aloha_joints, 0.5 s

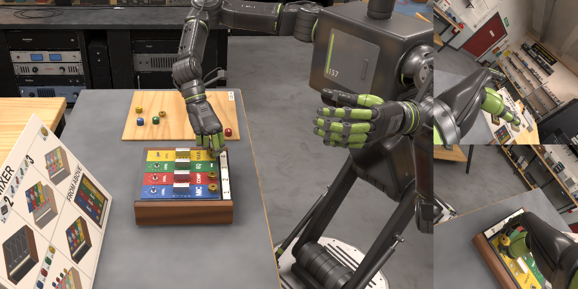R joints 95 49 -109 100 119 -47 -49, 448 -134 93, -2 -1 -100, 8 100 -1, 25, tips 15 27 125, 24 66 126, 6 68 125, -10 40 66, -22 39 60. L joints 22 28 19 138 43 -62 92, 469 255 419, 63 -77 9, -76 -64 -13, 96, tips 15 12 123, 21 -106 124, 4 -106 125, -13 -107 122, -28 -104 102. Torso joints 455. Base. Camera 1007 710 782, -47 -69 -55, -83 56 2
[0.382, 0.483, 0.334, 2.406, 0.750, -1.077, 1.602, 1.00, 0.015, 0.012, 0.123, 0.021, -0.106, 0.124, 0.004, -0.106, 0.125, -0.013, -0.107, 0.122, -0.028, -0.104, 0.102, 1.660, 0.849, -1.898, 1.751, 2.079, -0.827, -0.849, 0.27, 0.015, 0.027, 0.125, 0.024, 0.066, 0.126, 0.006, 0.068, 0.125, -0.010, 0.040, 0.066, -0.022, 0.039, 0.060, 0.455, 0.000, 0.000, 0.000]

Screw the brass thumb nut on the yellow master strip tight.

[0.380, 0.483, 0.335, 2.409, 0.749, -1.077, 1.603, 1.00, 0.015, 0.012, 0.123, 0.021, -0.106, 0.124, 0.004, -0.106, 0.125, -0.013, -0.107, 0.122, -0.028, -0.104, 0.102, 1.540, 0.597, -1.732, 1.361, 2.241, -1.459, -1.702, 0.04, 0.016, 0.035, 0.123, 0.023, 0.059, 0.124, 0.006, 0.063, 0.125, -0.010, 0.040, 0.066, -0.021, 0.039, 0.060, 0.455, 0.000, 0.000, 0.000]
